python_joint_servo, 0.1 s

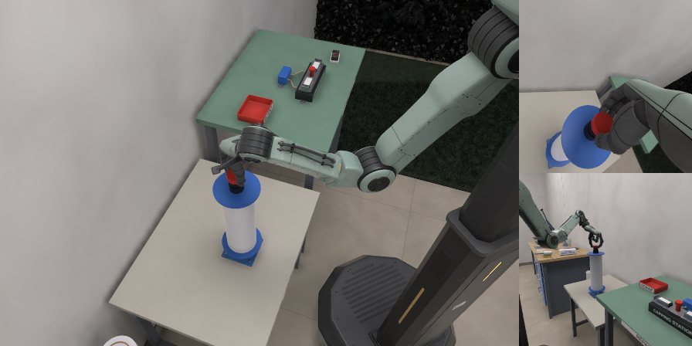R joints -76 25 98 -38 -109 59, 331 515 429, 0 0 -100, 100 -2 0, 41, tips 15 24 148, 32 83 150, 8 84 150, -14 52 67. Torso joints 761. Base. Camera -367 730 1300, 59 -25 -77, -40 -91 -2
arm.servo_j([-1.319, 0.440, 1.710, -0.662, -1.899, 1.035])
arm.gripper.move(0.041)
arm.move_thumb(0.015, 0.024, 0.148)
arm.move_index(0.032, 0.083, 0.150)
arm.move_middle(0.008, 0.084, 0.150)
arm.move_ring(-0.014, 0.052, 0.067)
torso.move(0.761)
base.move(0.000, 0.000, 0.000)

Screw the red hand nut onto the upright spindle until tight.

arm.servo_j([-1.320, 0.448, 1.698, -0.666, -1.906, 1.050])
arm.gripper.move(0.027)
arm.move_thumb(0.014, 0.024, 0.148)
arm.move_index(0.032, 0.082, 0.150)
arm.move_middle(0.008, 0.084, 0.151)
base.move(0.000, 0.000, 0.001)
